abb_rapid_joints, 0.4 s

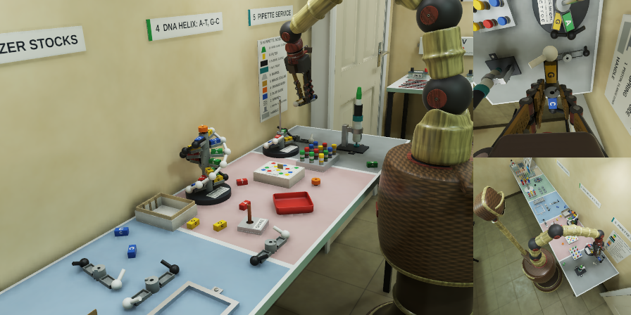R joints 37 12 31 80 -24 56 -84, 471 -445 213, -17 -31 -94, 88 -48 0, 28. Torso joints 164. Base. Camera 322 1284 603, 24 -91 -35, -97 -23 -5
MoveAbsJ [36.6,12.3,31.2,79.6,-24.4,56.2,-84.3], vmax, fine, tool0;
g_MoveTo 27.6;
Set_torso [163.9];
Set_base [0.0,0.0,0.0];

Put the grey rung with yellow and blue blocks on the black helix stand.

MoveAbsJ [32.2,2.0,30.6,89.4,-20.6,46.1,-120.3], vmax, fine, tool0;
g_MoveTo 18.0;
Set_base [-0.1,0.0,0.0];
